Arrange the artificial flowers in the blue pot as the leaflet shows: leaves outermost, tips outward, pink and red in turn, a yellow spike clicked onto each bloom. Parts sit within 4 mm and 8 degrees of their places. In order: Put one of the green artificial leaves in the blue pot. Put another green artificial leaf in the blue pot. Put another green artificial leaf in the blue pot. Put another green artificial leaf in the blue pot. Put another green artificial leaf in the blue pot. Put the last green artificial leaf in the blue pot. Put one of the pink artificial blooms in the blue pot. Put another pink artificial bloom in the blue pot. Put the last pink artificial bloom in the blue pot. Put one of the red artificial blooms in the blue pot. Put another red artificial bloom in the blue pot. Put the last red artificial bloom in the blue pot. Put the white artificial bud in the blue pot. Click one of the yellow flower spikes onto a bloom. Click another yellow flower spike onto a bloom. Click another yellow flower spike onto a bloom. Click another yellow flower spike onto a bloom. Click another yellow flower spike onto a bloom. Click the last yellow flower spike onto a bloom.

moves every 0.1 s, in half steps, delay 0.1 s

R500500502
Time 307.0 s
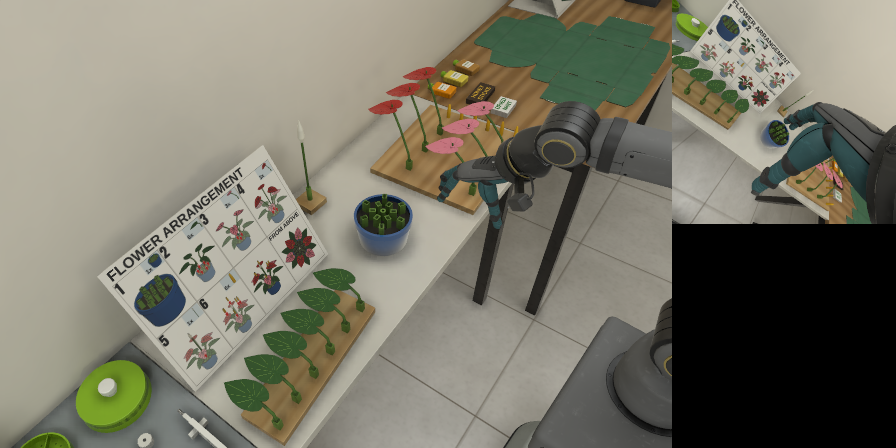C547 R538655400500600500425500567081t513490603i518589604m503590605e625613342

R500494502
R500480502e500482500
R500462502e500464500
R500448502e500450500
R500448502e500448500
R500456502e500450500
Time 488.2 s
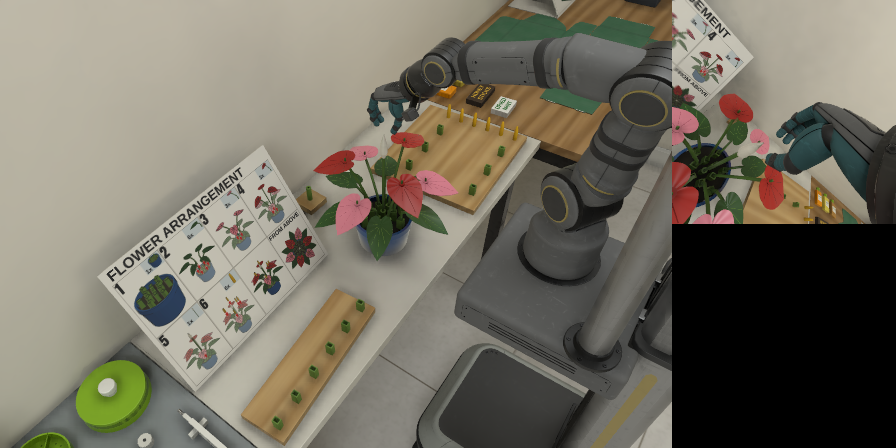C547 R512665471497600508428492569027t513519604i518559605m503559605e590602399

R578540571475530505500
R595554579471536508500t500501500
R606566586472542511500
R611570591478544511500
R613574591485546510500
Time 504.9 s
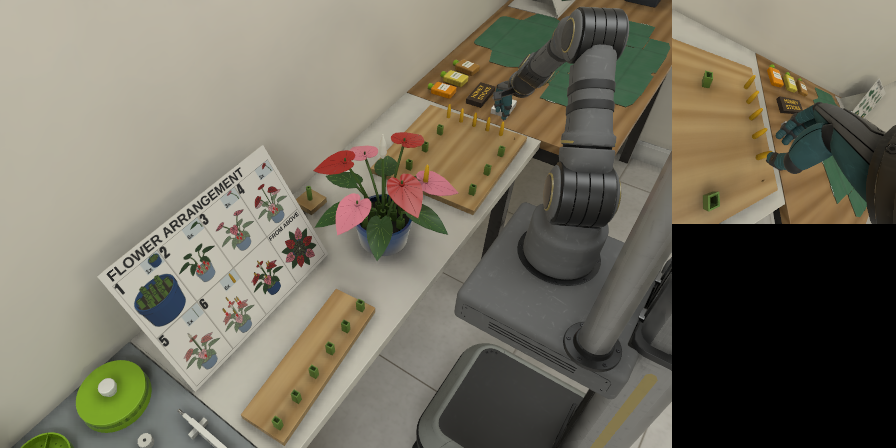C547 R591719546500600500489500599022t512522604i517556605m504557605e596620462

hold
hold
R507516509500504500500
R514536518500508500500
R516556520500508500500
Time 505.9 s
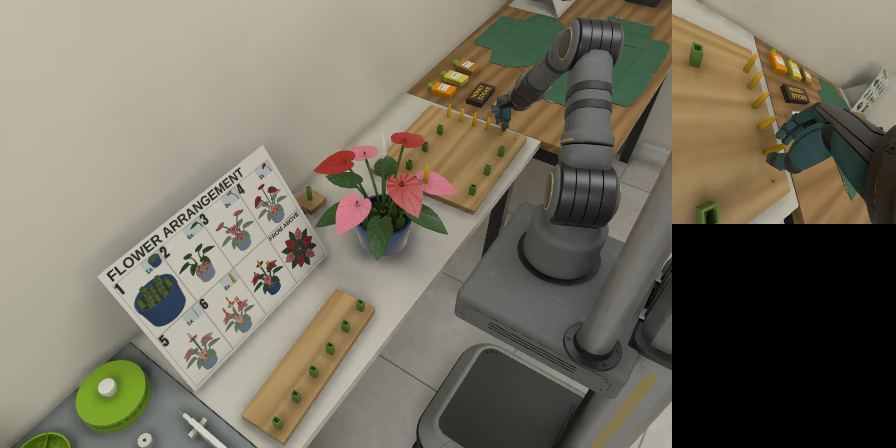C547 R594732549500600500494500600022t512522604i517556605m504557605e599629468

R498504500
hold
R500500500
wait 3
R500498500
hold
hold
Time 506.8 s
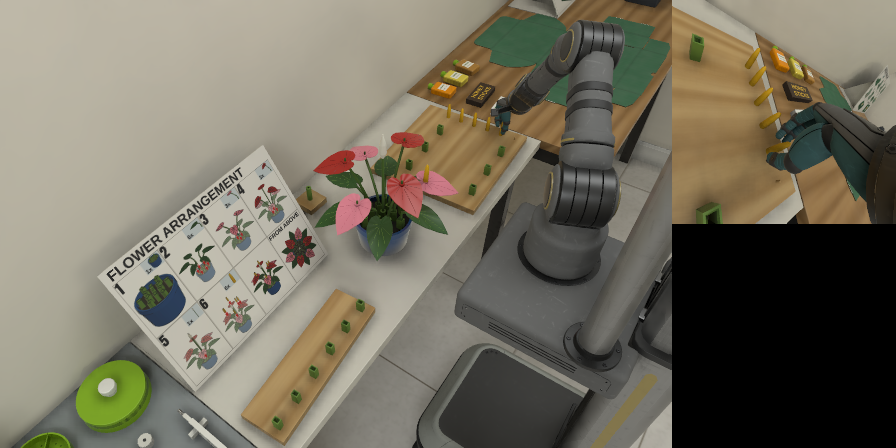C547 R594734549500600500494500600022t512522604i517556605m504557605e600630469

R500500500
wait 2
Rt500504500i500497500m500495500
hold
Rt500504501i500497501m500495500
Rt500503501i500496501m500495500
Rt500504500i500496500m500495500
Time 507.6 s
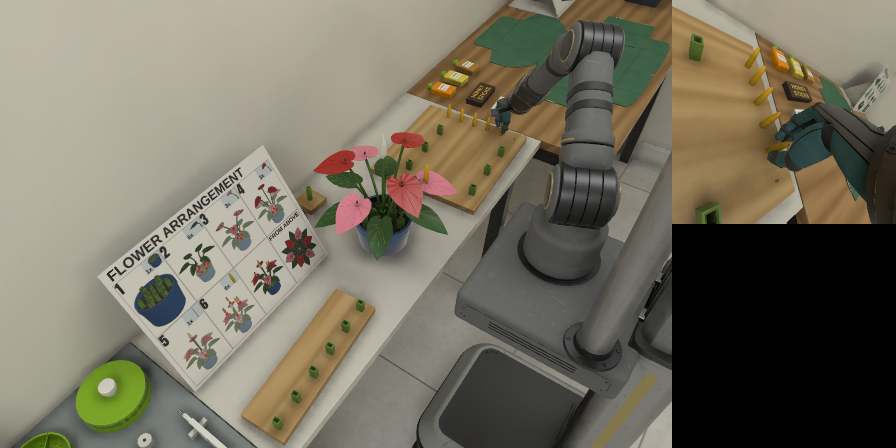C547 R594734549500600500494500600015t513525604i517554605m504552605e600630469

Rt500506500i500493500m500495500
Rt500506500i500493500m500495500
Rt500505500i500494500m500495500
Rt500503499i500497499m500499499
Rt501507497i500496498m500498498
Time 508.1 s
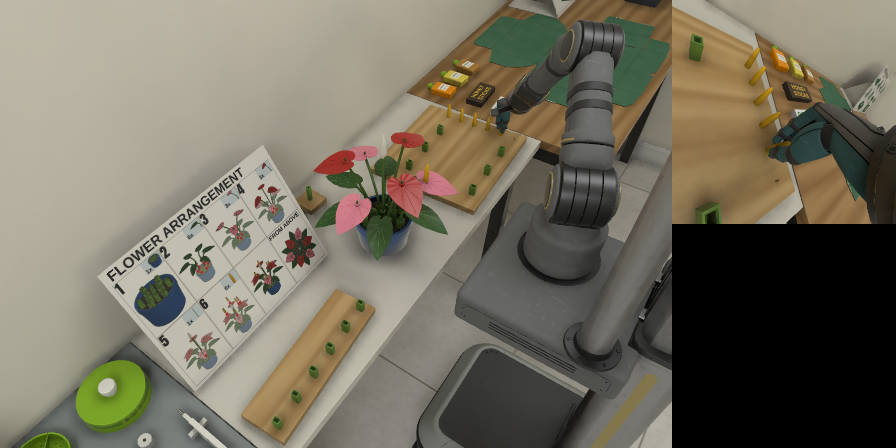C547 R594734549500600500494500600004t513530606i518546606m504546606e600630469

Rt501511496i500495497m500498498
Rt501507497i500496498m500498499
R500488500t500506498
R500468500
R498440500
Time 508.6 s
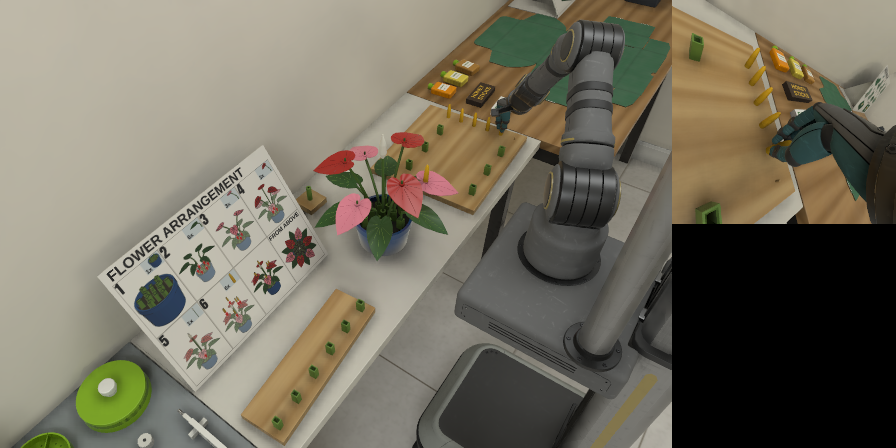C547 R594734549500600500494500600003t513531604i518546605m503547605e600630469

R498416500
R493394495498496500500
R482374486498486498500
R462368467497470496500t501507498m500497499
R438376446495450495500i499496499
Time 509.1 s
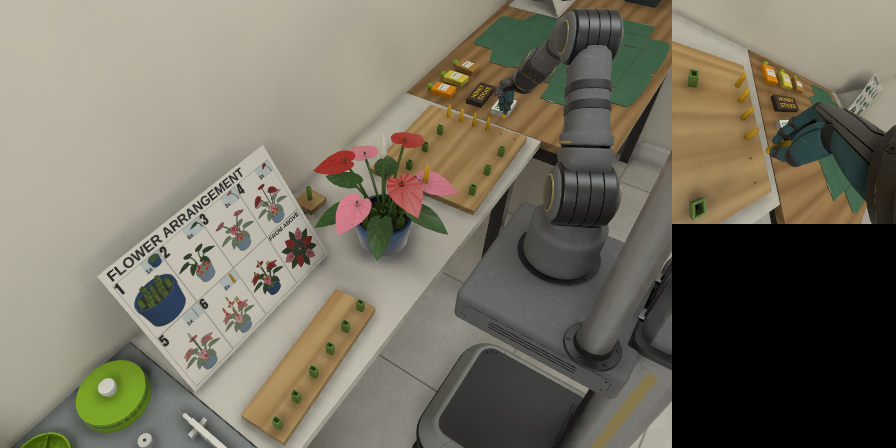C547 R593716548500600500491500600003t513531604i518546605m503547605e594620461

R419392427493434495500t501508497i499495498m500496498
R404406413491424495500t501508498
R397418406491422495500
R392424401491424495500
R392430399492428497500
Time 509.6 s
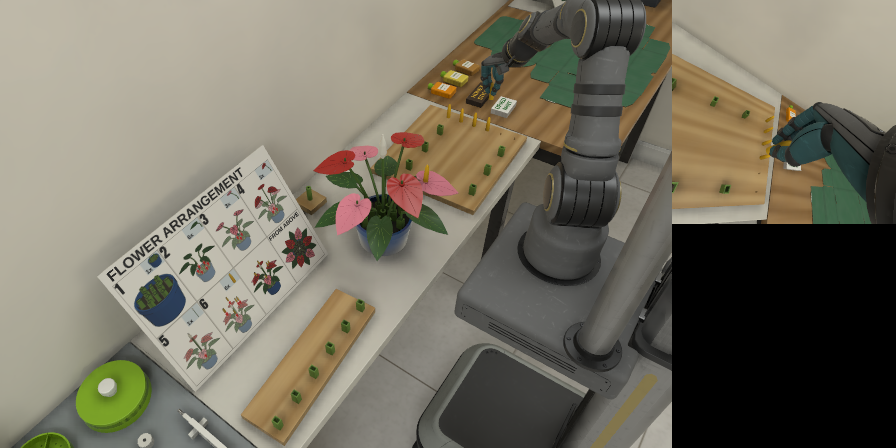C547 R574691531506600497444506582002t513531604i518546605m503546605e591606442

R392432397492432499500
R392434395494436501500
R391436393494442503500
R391438393496446503500
R391440393495450505500
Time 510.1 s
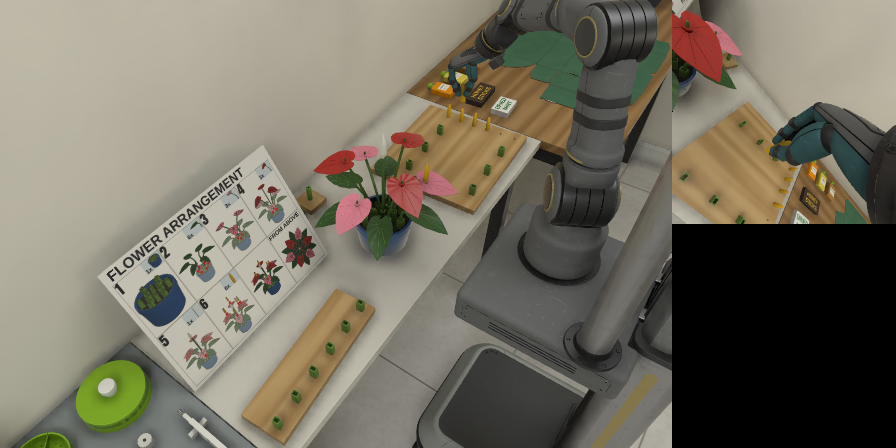C547 R552676509508600496412509548002t513531605i518546605m503546605e587601427

R393442391497454506500
R393442391497456508500
R393444389499460508500
R393446389499464508500t500508497
R394448387501470508500
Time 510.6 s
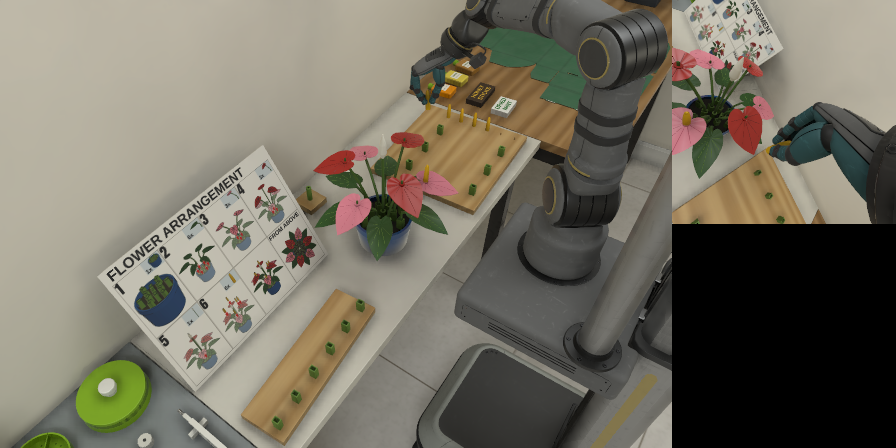C547 R529664485505600498402505517002t513531605i518546605m503546605e585600414

R395450388503474508500
R398458386505478509500
R398466384505480509500
R405488391505484509500e500504468
R416514402505488509500
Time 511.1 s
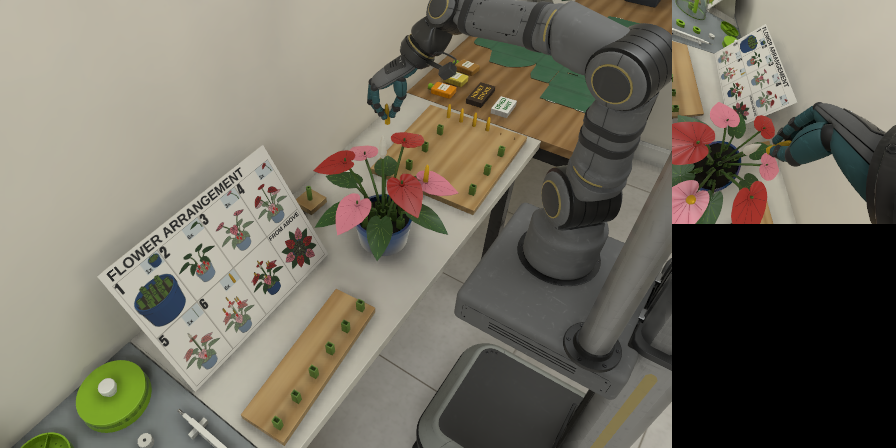C547 R506655461499600502400499499002t513531604i518546605m503546605e585601405

R435554423505492507500
R455590446
R474616466501498504500
R488626482
R497618492
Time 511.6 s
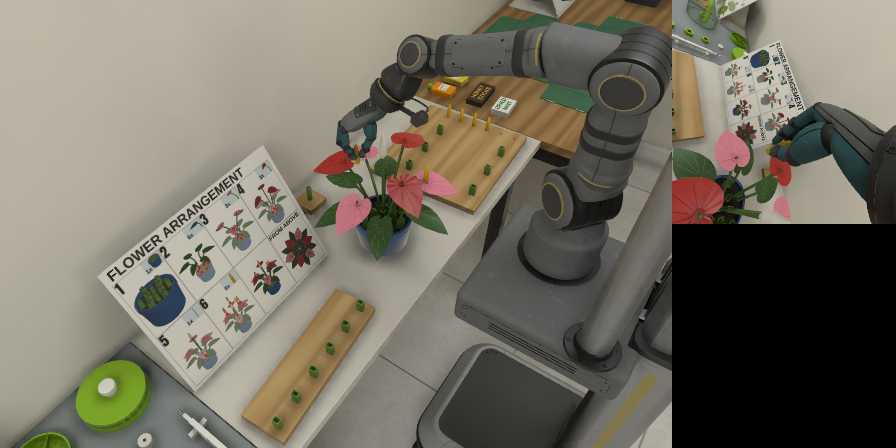C547 R495667447496600504400496494002t513531604i518546605m503546605e584601406

R501598496
R500568498
R500536500
Rt499506498i500496499
Rt499505498i500497499
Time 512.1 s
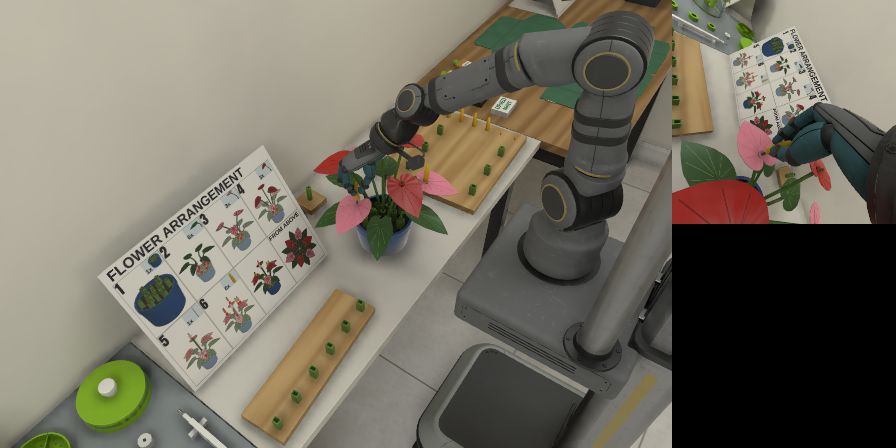C547 R494686445495600504400495494002t513531604i518546605m503546605e582601416

Rm501497499
hold
hold
hold
R499500504
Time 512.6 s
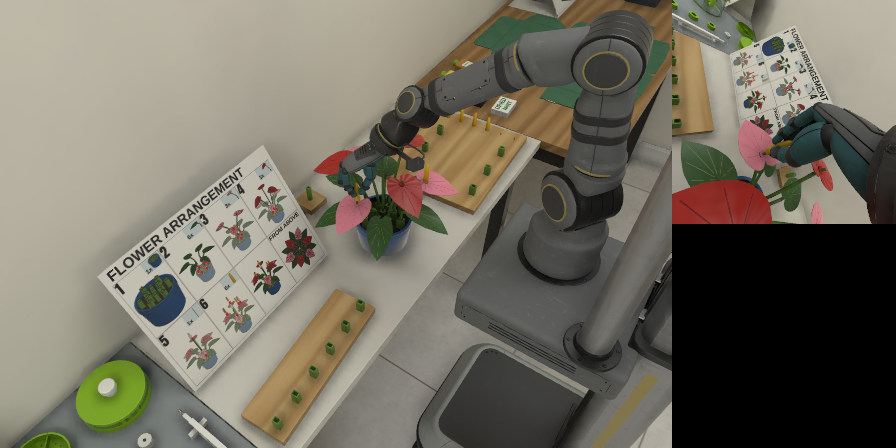C547 R494687445495600504400495494003t512531604i518546605m504547605e582601416

R499500506
hold
Rt500507498
hold
hold
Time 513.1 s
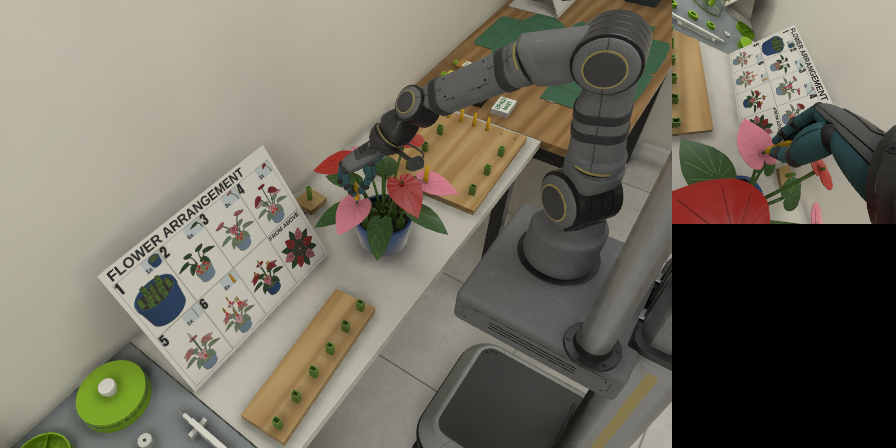C547 R494687446495600504400495494003t512531604i518546605m504547605e581601417

R500502500502500500500m500496498
R500506500
R500508500i499496499
R500510502t500507498
R500508502
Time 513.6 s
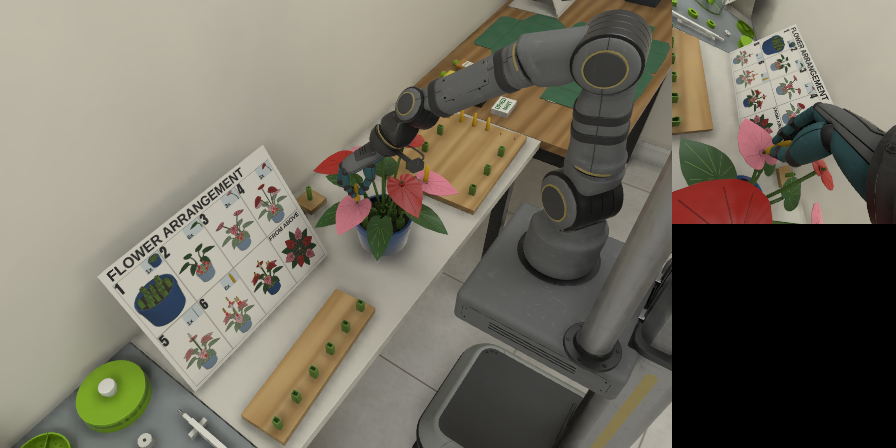C547 R494688446495600505400495494003t512531604i518546605m503546605e581601417

R500508502t501508498
hold
hold
hold
Rt500505498i500497498m500497498
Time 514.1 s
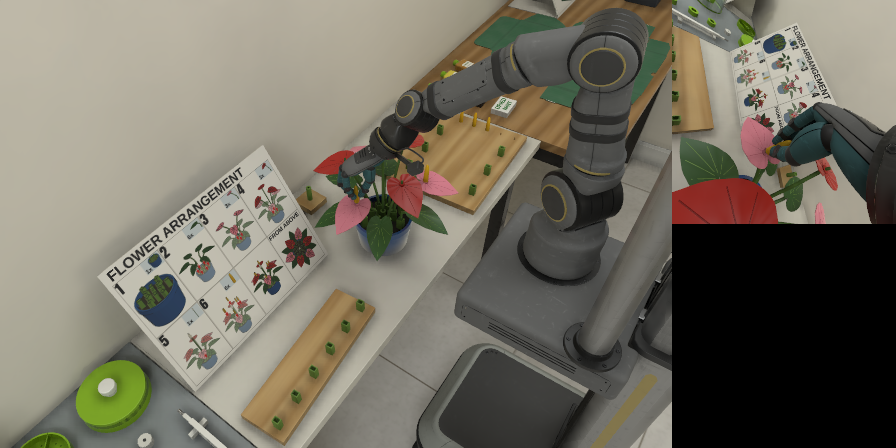C547 R494689446495600505400495494002t513531604i517546606m503546605e581601418

hold
Ri500497499
R502504502
R500506502
R500508502
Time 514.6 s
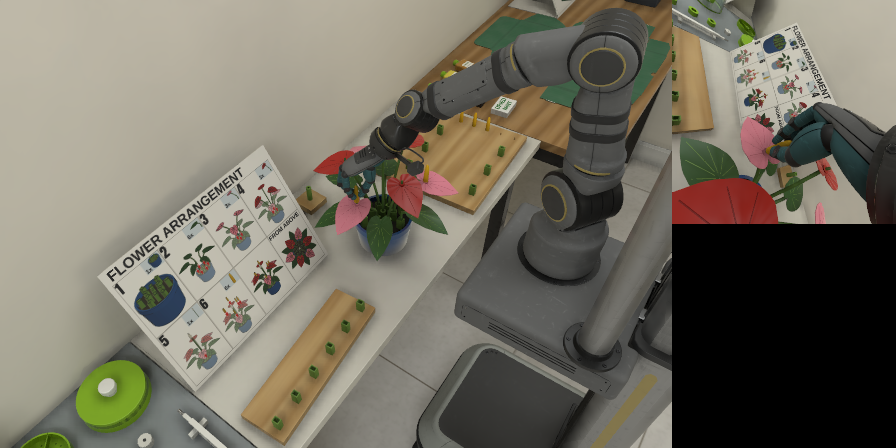C547 R494689446495600505400495494003t513531604i518546605m503546605e581601418

R500508502
hold
hold
R500502502
Rt500507499i499496499
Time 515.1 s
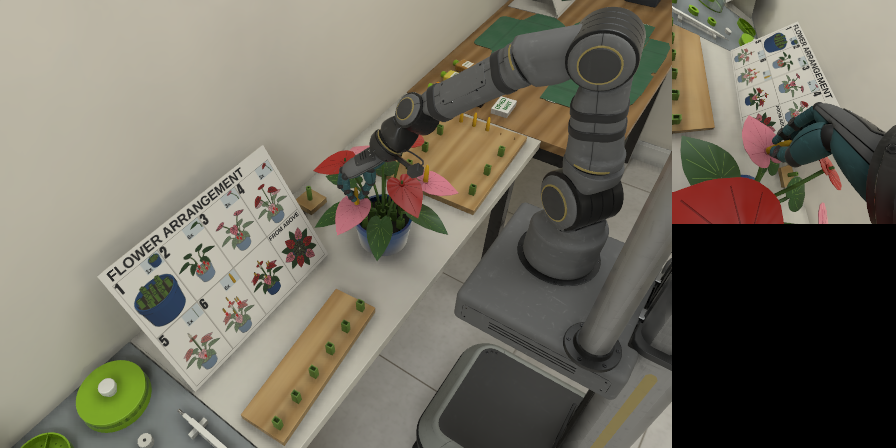C547 R494690446495600505400495494003t513531604i518546605m503546605e581601419

Rt500508498i499496498m501496499
Rt500506499i500496499m501497499
Rt500502499i500499499m500499499
Rt500499499i501500500m499500499
Rt500498500i500501500m499501500
Rt500497500i500502500m500502500
Rt500497500i500503500m500503500
Rt500494500i500508500m500506500
Rt500494500i500509500m500507500
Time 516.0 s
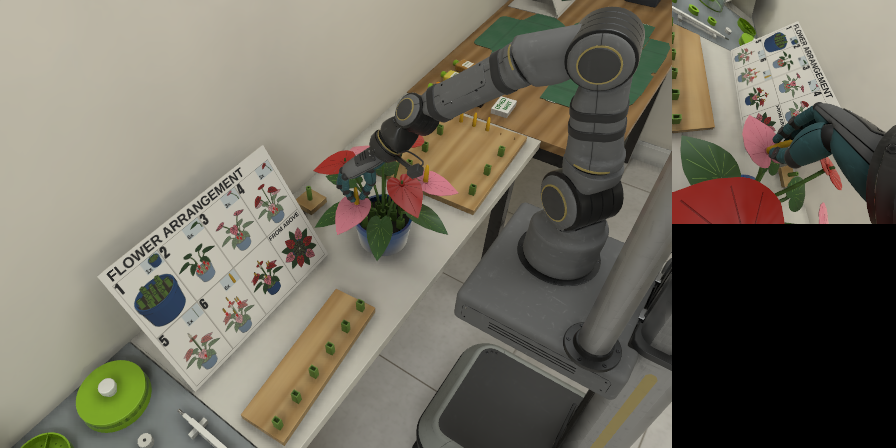C547 R494691446495600505400495494009t513528604i518549605m503550605e580601419

hold
Rt500497500
Ri500501500
hold
R500496502
R498478502
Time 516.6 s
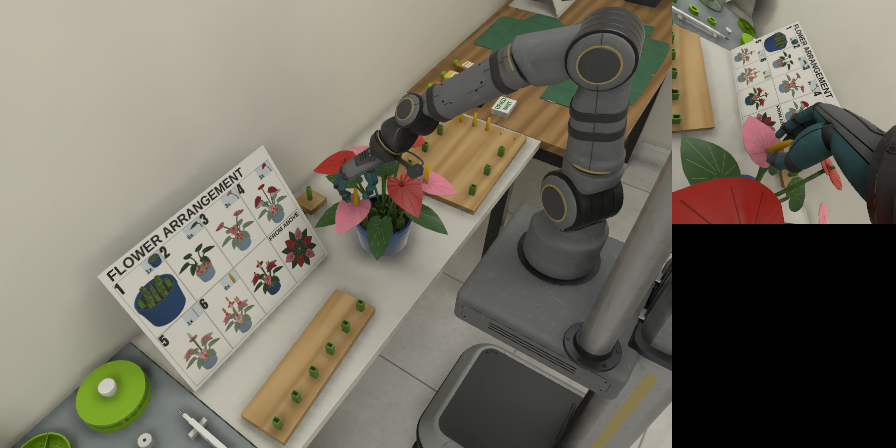C547 R494691446495600505400495494022t512522604i518557605m503556605e580601419

R496456503
R496430501
R499412504
R509398509496502499500
R523392523492506499500e514504441
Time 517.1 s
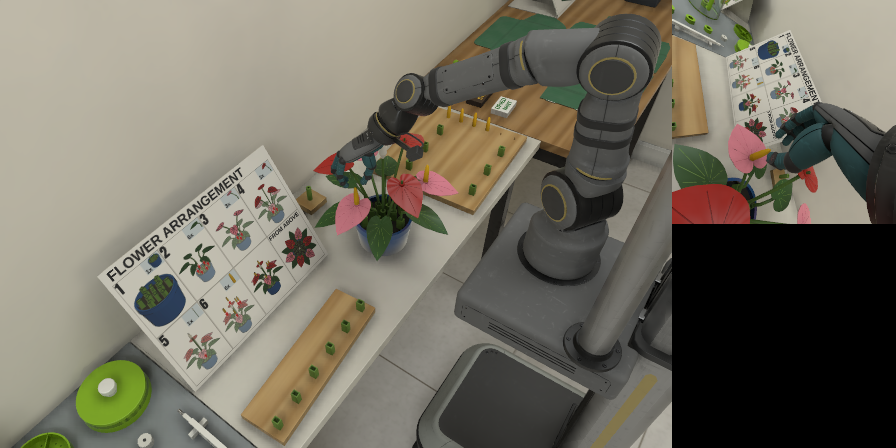C547 R494676446495600505400495494022t512522604i518557605m503556605e584601411

R548404551482514500500
R572424580474522499500
R589452604468530496500
R600476618469534494500
R603498624473540492500
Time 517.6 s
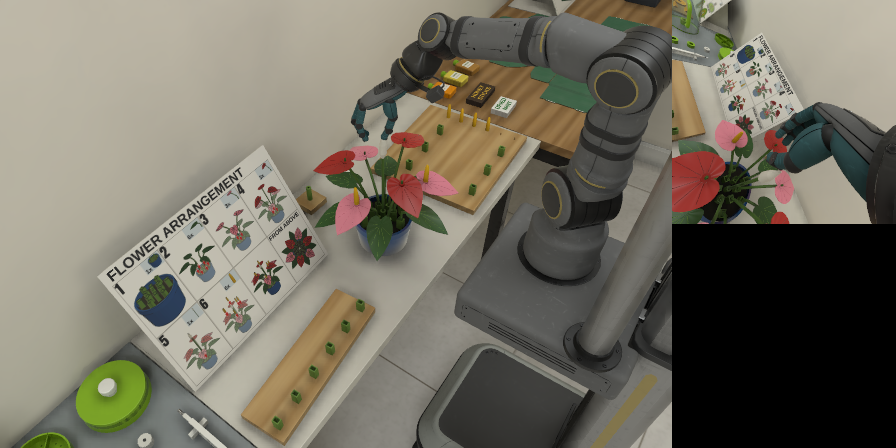C547 R508661462496599488401497511022t512522604i518557605m503556605e585601408

R605510626477542491500
R603520624481546490500
R603528624485546488500
R601536622492548487500
R601542622496548487500
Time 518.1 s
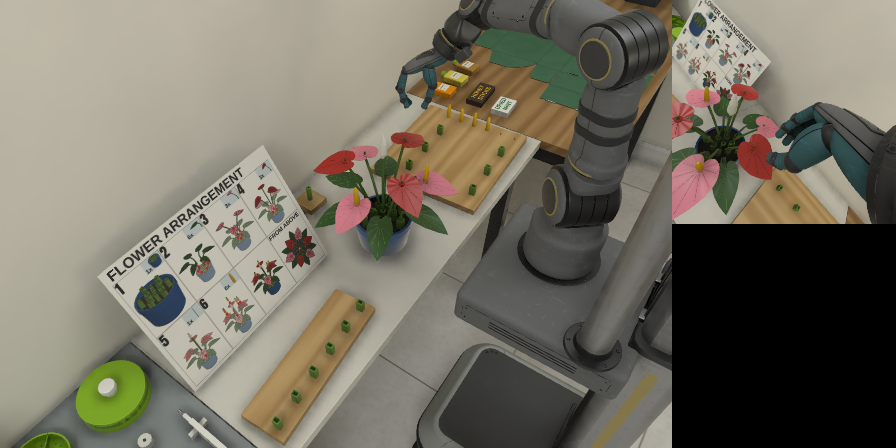C547 R531665488496597476410507543022t512522604i518557605m503556605e585601420

R599546622500550486500
R598548619502552486500
R596552619506552487500
R594556617510552487500
R594562615512552487500
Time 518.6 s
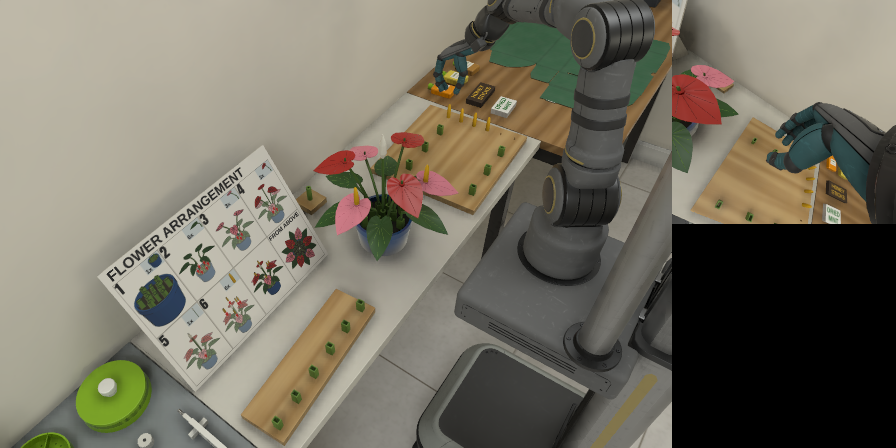C547 R552675514497597478433514573022t512522604i518557605m503556605e587603434

R592564615514552488500e516524563
R588570612515552490500
R587576610517552490500
R583584604519550490500
R580592599519548490500
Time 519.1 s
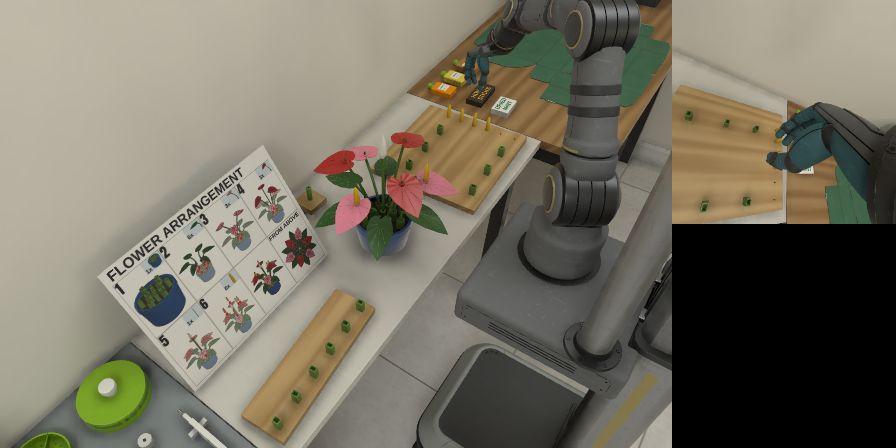C547 R570689535497599487464511593022t512522604i518557605m503556605e590608445

R569602590519544492500
R558610580517538494500
R541608560515528496500
R525598540510516497500
R510566519506508499500
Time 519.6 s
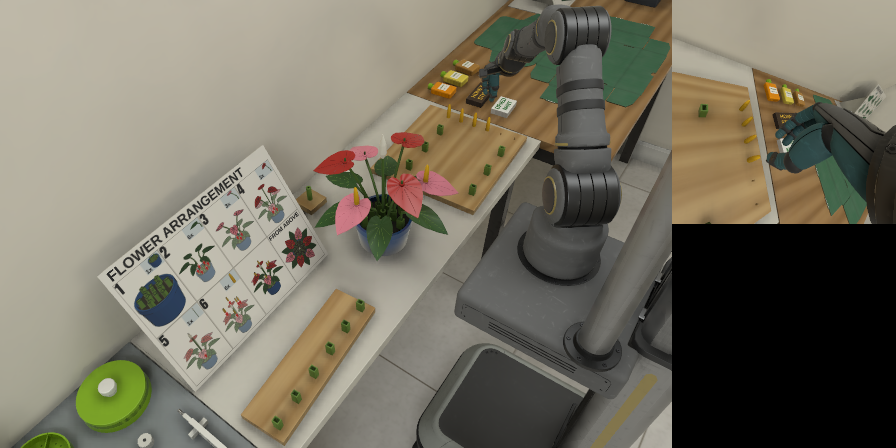C547 R584711553499600498492502600022t512522604i518557605m503556605e589619461

hold
R498508502
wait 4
R498500500
hold
hold
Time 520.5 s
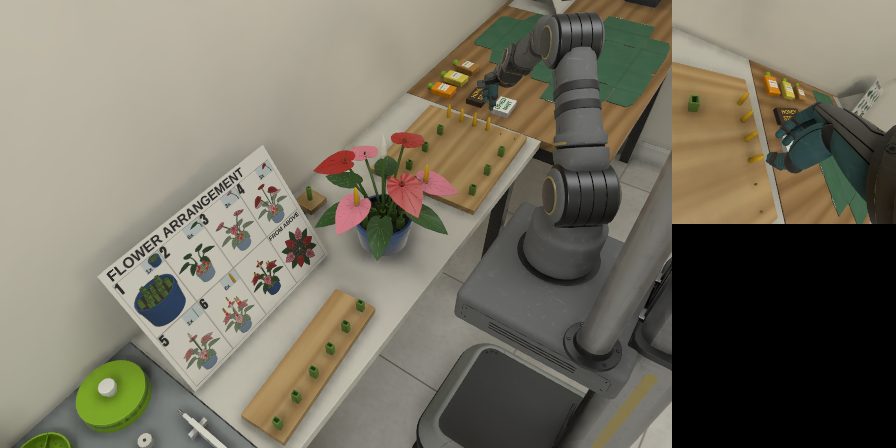C547 R585717554500600500494500600022t512522604i518557605m503556605e589624465

R500522500
R500544502
R502566502
R501574504
R504568501
R506554499
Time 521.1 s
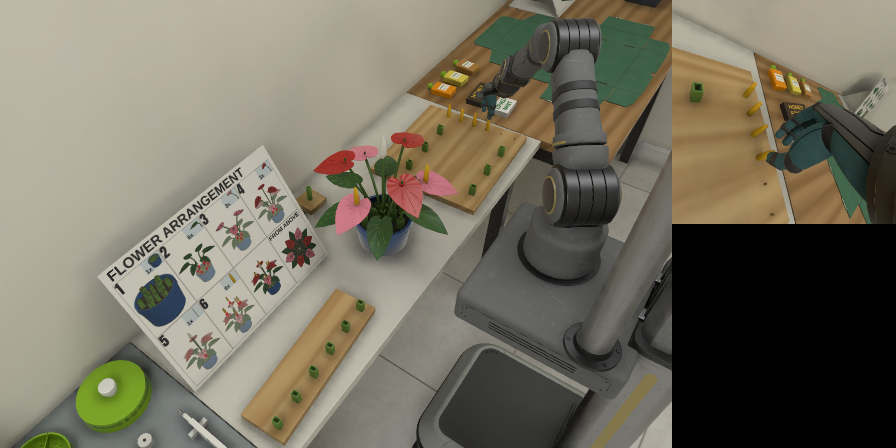C547 R585728555500600500494500600022t512522604i518557605m503556605e590631470

R506532499
hold
hold
hold
Rt500502500i500497500m501498500
Rt500505500i500494500m501495500
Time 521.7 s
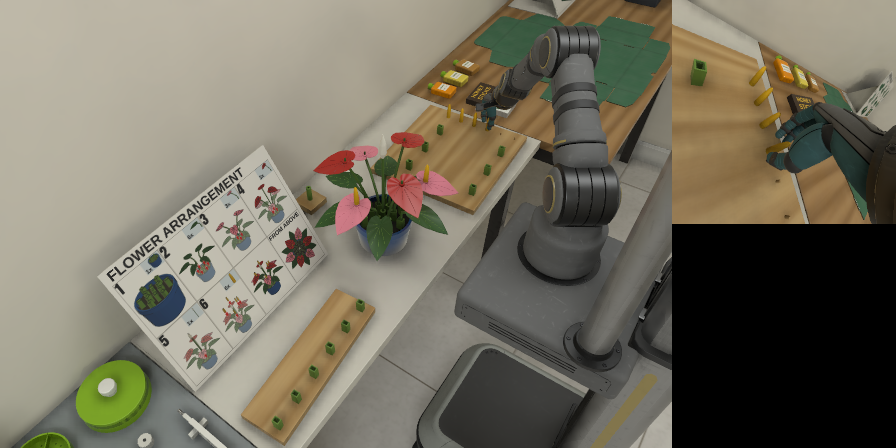C547 R586734555500600500494500600022t512522604i518557605m503556605e592633472

hold
Rt500504500i500494500m500495500
Rt500504500i500494500m500495500
Ri500494500m500495500
Rt500504500i500494500m500495500
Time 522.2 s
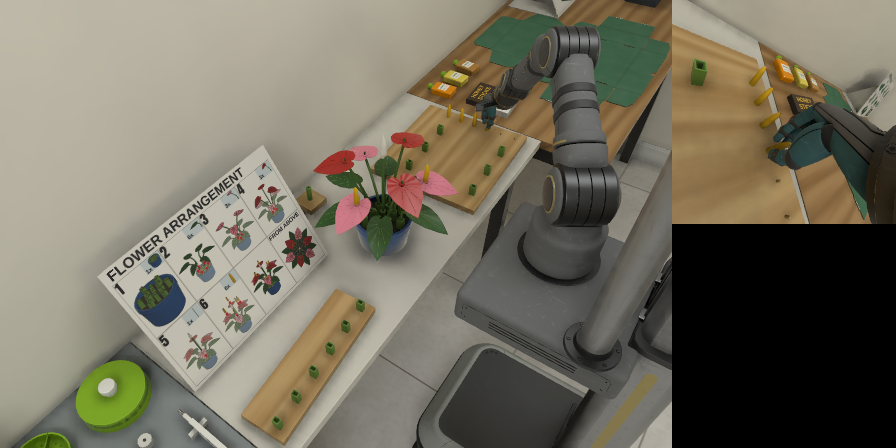C547 R586734555500600500494500600008t513528604i518548606m504549605e592633472

Rt500504500i500494499m500495500
Rt500502500i499497499m500500499
Rt501506498i499496498m500499499
R498496500t501508497m500499498
R498478500t501505498i500498499
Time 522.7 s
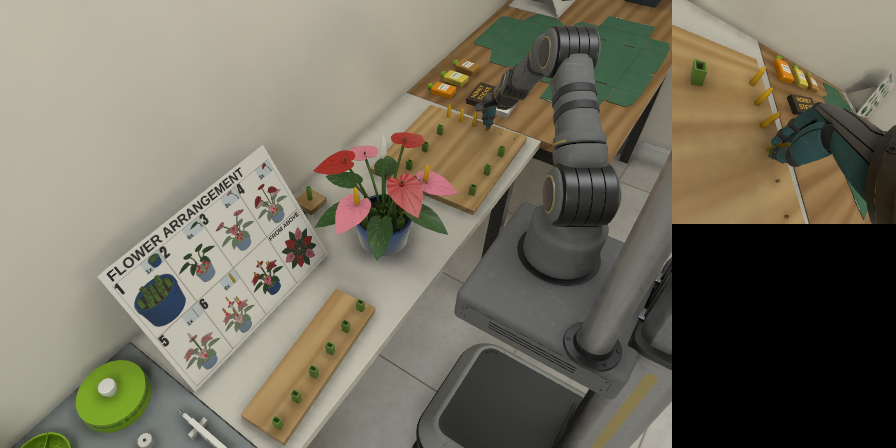C547 R586734555500600500494500600003t513530605i518544605m504547605e592633472

R498458500m500498499
R494440497t500503499i500497499
R487434492500496498500
R464432479500488498500
R440432464500480498500
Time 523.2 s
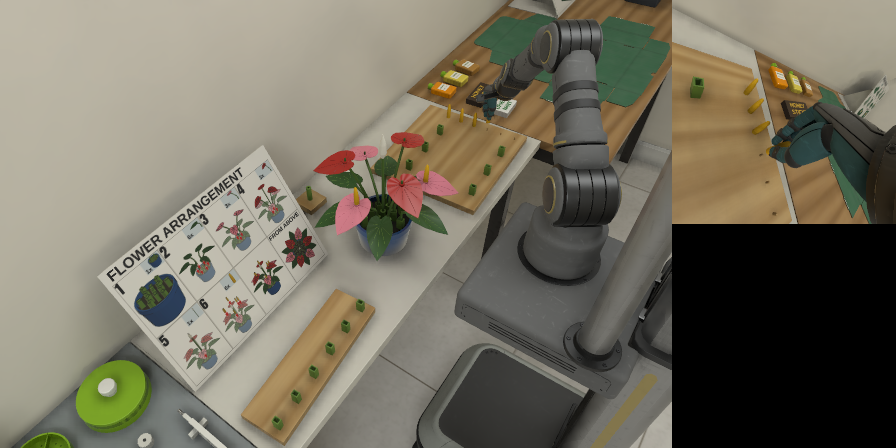C547 R584724554500600500493500600003t513530604i518544605m503547605e590626467

R412432446500470498500
R394428434501464496500
R382428426499458496500t500505498
R379430422499456496500t500506498
R378436418498452498500t500507498i499496498
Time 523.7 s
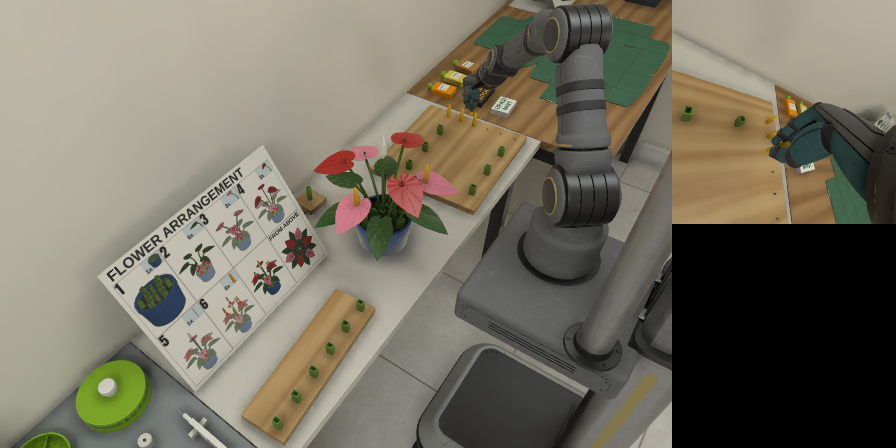C547 R564709542502600501469500595003t513530604i518544605m503547605e586614454

R378438416500450498500t500506498m500497499
R378440414500448498500
R378442412500446500500
R379444410500444500500
R379448406500442502500
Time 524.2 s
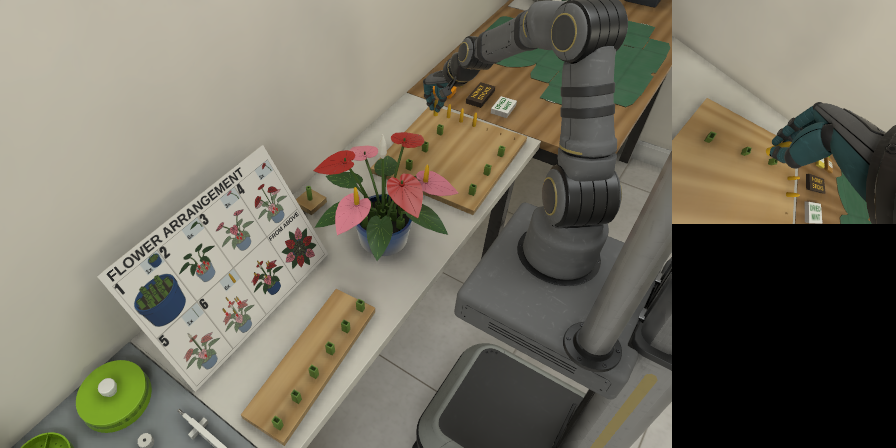C547 R539696523503600503436500577002t512531604i518544605m503547605e585607443

R380452402500438502500
R382460398499434504500
R387468395501432504500
R393476391501434506500
R408486397501446506500
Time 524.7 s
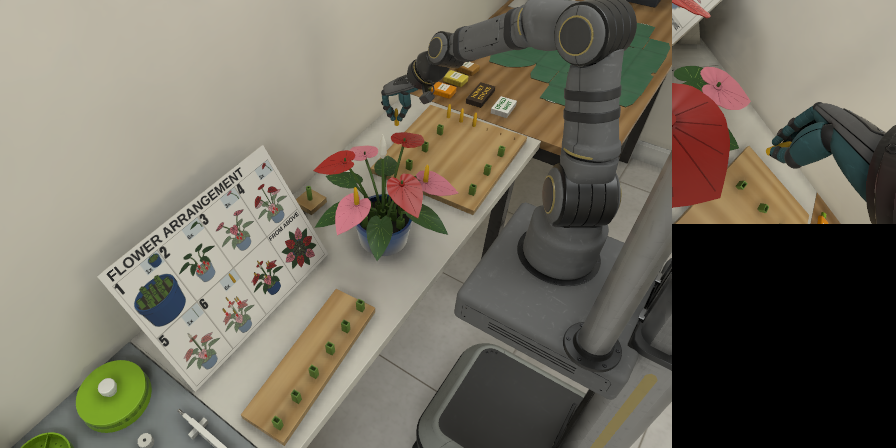C547 R514687502500600506408498540002t512531604i518544605m503547605e584605439

R425492408499464504500
R445500428500482502500
R462502447500492502500t500504499i500498500
R480504469
hold
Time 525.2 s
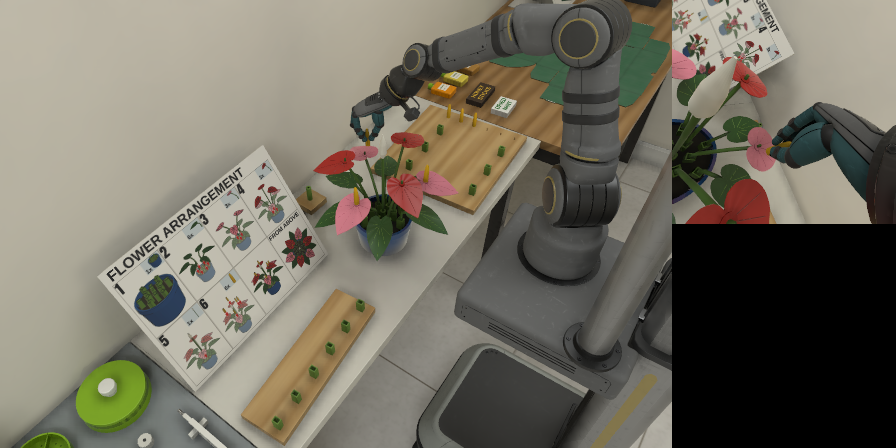C547 R500686484497600506402496520003t512530604i518545605m503547605e582604436

hold
hold
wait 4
R502500502
hold
hold
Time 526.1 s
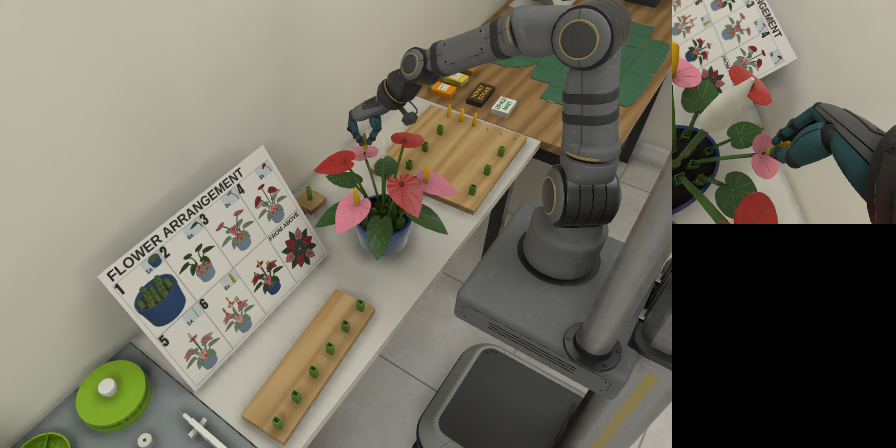C547 R500686484497600506402496519003t512530604i518544606m503547605e582604436

hold
R498502502494500501500
R498502504488500502500
R497504506488500502500
R499506504490500501500
R500508502
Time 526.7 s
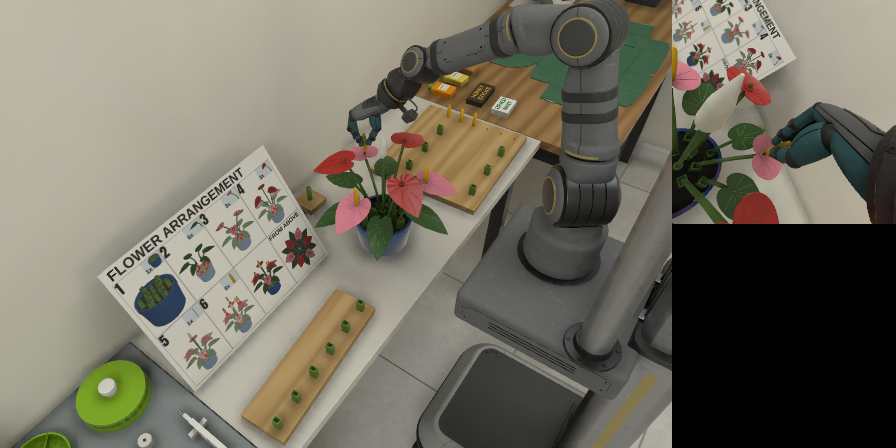C547 R499687484496600501402496520003t512530604i518544606m503547605e583605439

R500508502
R500508502
R500508502
R500506500
hold
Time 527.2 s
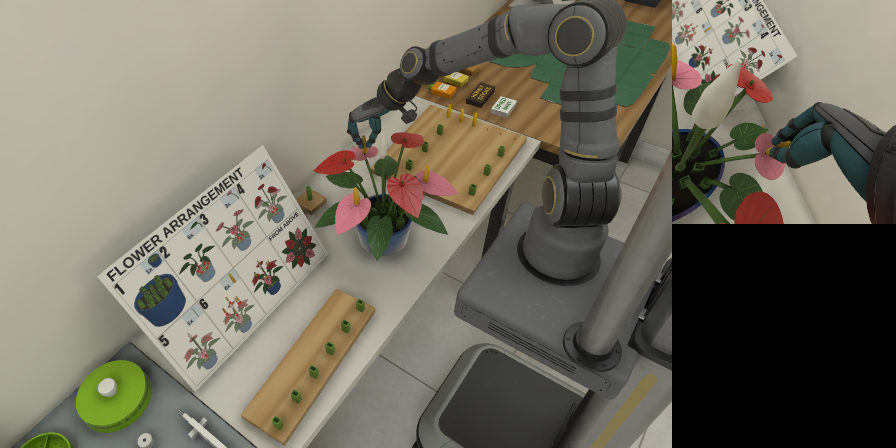C547 R499689484496600498402496520003t512530604i518544606m503547605e582606441

hold
hold
R500504500
R500506500
R500508500
R500508502
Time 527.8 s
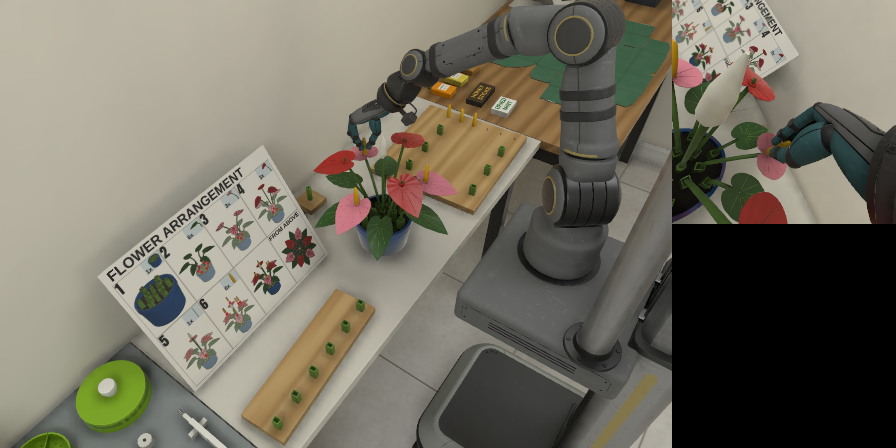C547 R499690484496600498402496520003t512530604i518544606m503547605e582606441

hold
hold
R500502500
Rt499505498m500497498
Rt500506498i500497498
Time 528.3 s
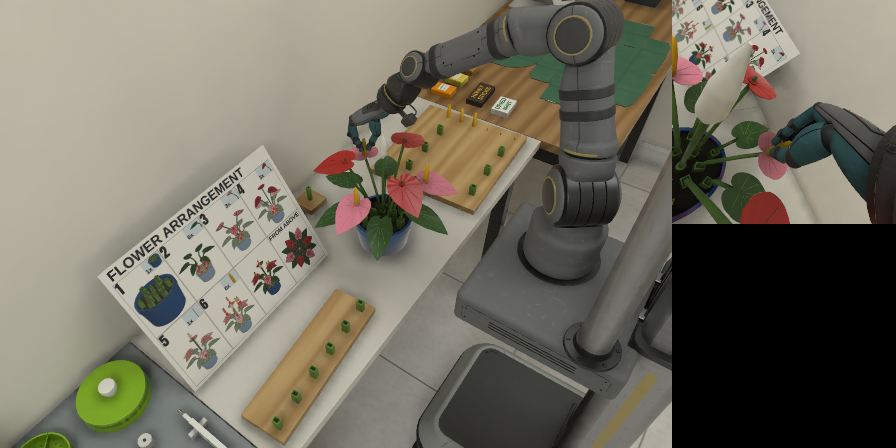C547 R499690484496600499402496520003t512530604i518544606m503547605e582606442

Rt500504499i500497499
Rt500501500i500499500m500499500
Rt500499500i500501500m500500501
Rt500498500i500502500m500501500
Rt500498500i500503500m500502500
Rt500497500i500504500m500503499
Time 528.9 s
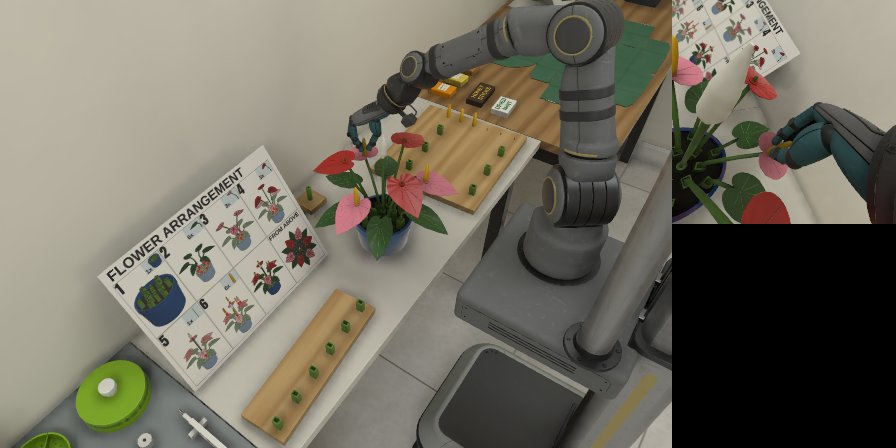C547 R499690484496600498402496520005t512529604i518545605m503548605e582606442

Rt500494500i500508500m500507500
Rt501493500i500511500m501508500
Rt501496500
Ri500505500
R500496502
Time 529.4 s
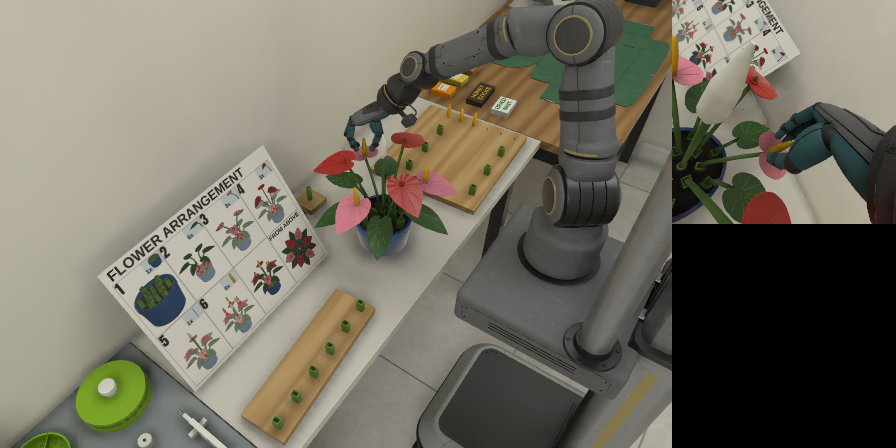C547 R499690484496600498402496520022t513522604i518557605m504557605e582606442

R500476502t500500501
R500454502
R500434502
R501428504500502500500
R512438516498508500500
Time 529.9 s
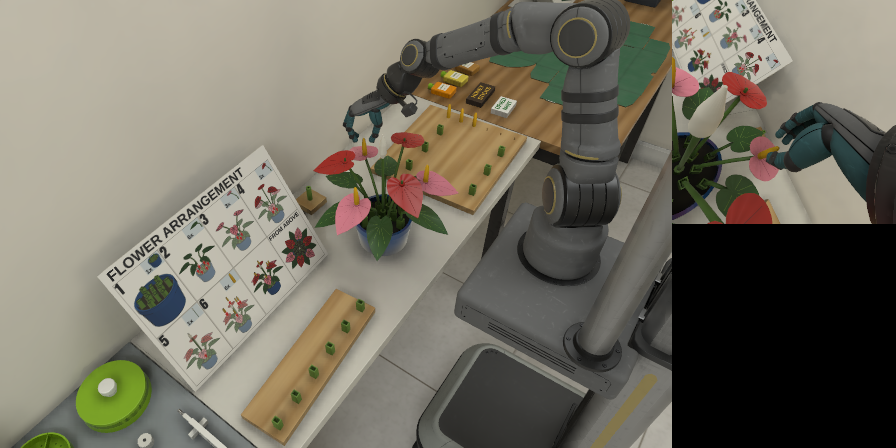C547 R499681484496600499402496520022t513522605i518557605m504557605e583604436

R524454533496516499500
R543480556494528499500
R561502576494538497500
R579524595495548495500
R591538607495554495500
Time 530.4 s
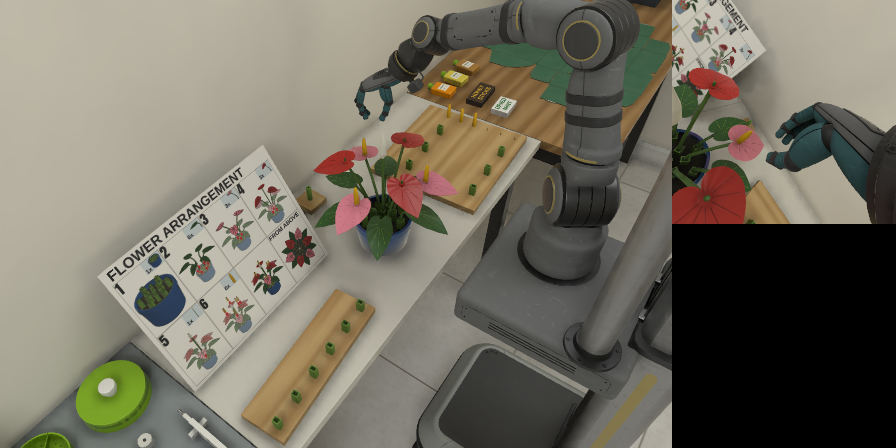C547 R509677496496600496409498540022t513522605i518557605m504557605e584604435

R601546612495556495500
R605550610495556495500
R605552608497554494500
R605554606499554494500
R606556604501552494500
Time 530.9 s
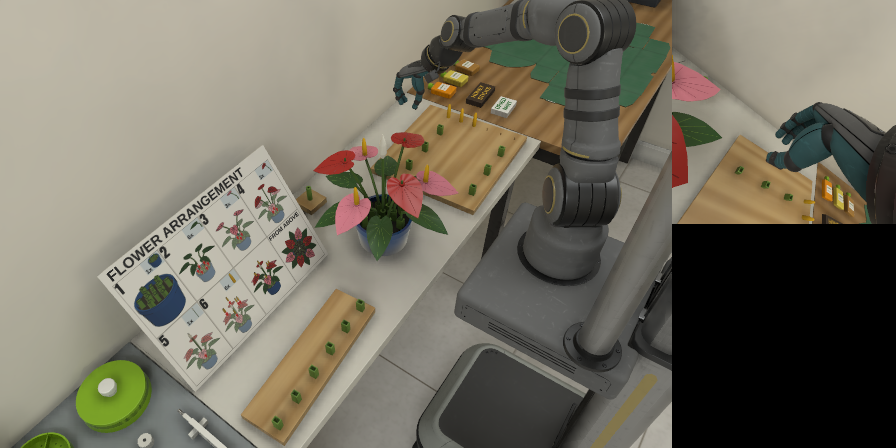C547 R531688519498600493432504574022t513522605i518557605m504557605e586607443

R608556605503552494500
R608558603505550495500
R608558601505550495500
R608560599505548495500
R609562597507548495500
